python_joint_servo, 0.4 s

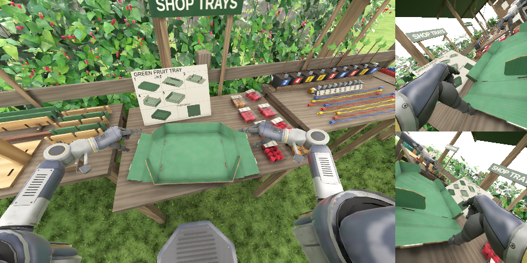R joints 84 41 -65 85 109 -78 -74, 470 -282 95, 34 51 -79, 42 67 62, 65, tips 15 -7 124, 15 102 125, 6 44 75, -10 40 66, -22 39 60. L joints 82 54 -84 84 125 -56 -78, 511 253 94, 37 -51 -77, -46 62 -63, 68, tips 15 10 124, 15 -103 124, 6 -44 75, -10 -40 66, -22 -39 60. Torso joints 521. Base. Head -6 49. Camera 111 -8 580, 66 -7 -75, -10 -100 0
right.servo_j([1.467, 0.718, -1.136, 1.488, 1.904, -1.356, -1.297])
right.gripper.move(0.065)
right.move_thumb(0.015, -0.007, 0.124)
right.move_index(0.015, 0.102, 0.125)
right.move_middle(0.006, 0.044, 0.075)
right.move_ring(-0.010, 0.040, 0.066)
right.move_little(-0.022, 0.039, 0.060)
left.servo_j([1.437, 0.939, -1.463, 1.474, 2.190, -0.975, -1.369])
left.gripper.move(0.068)
left.move_thumb(0.015, 0.010, 0.124)
left.move_index(0.015, -0.103, 0.124)
left.move_middle(0.006, -0.044, 0.075)
left.move_ring(-0.010, -0.040, 0.066)
left.move_little(-0.022, -0.039, 0.060)
torso.move(0.521)
base.move(0.000, 0.000, 0.000)
head.move(-0.099, 0.849)

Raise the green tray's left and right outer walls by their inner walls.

right.servo_j([1.451, 0.715, -1.120, 1.459, 1.938, -1.374, -1.321])
right.gripper.move(0.071)
right.move_thumb(0.015, -0.011, 0.123)
right.move_index(0.015, 0.105, 0.123)
right.move_ring(-0.010, 0.040, 0.067)
right.move_little(-0.021, 0.039, 0.060)
left.servo_j([1.436, 0.935, -1.456, 1.474, 2.194, -0.972, -1.368])
left.gripper.move(0.072)
left.move_thumb(0.015, 0.013, 0.123)
left.move_index(0.016, -0.106, 0.124)
left.move_middle(0.006, -0.043, 0.074)
left.move_little(-0.021, -0.039, 0.059)
head.move(-0.101, 0.848)
